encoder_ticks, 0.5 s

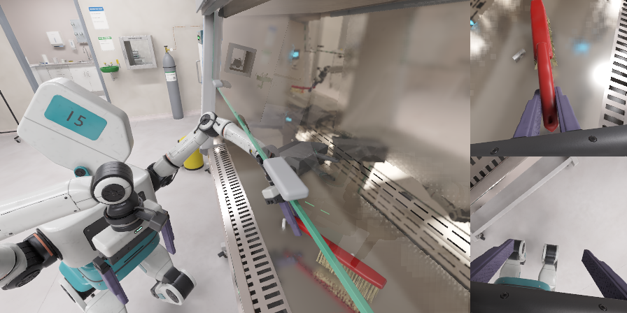R joints 147 18 -114 84 -38 95 -123, 396 -79 147, 0 0 -100, 0 -100 0, 128. L joints -37 142 32 81 -47 45 -1, 649 290 70, 57 -20 -80, -33 -94 0, 23. Torso joints 92. Camera 756 -226 629, -48 72 -49, 84 53 -5
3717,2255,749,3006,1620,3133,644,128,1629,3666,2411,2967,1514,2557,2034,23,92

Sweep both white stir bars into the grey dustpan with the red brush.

3718,2256,749,3007,1620,3133,644,128,1623,3715,2458,3021,1311,2560,2393,0,91
